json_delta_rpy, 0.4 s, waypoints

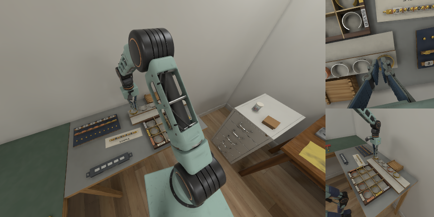R 553 171 98, -1 -1 -100, -27 96 0, 9. Camera -4 114 683, 64 -17 -75, -26 -96 0

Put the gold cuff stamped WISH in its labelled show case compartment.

{"arm": {"position": {"x": 19.0, "y": 15.1, "z": -5.5}, "rotation": {"roll": 0.2, "pitch": -0.4, "yaw": -0.1}, "grip": 0.07}}
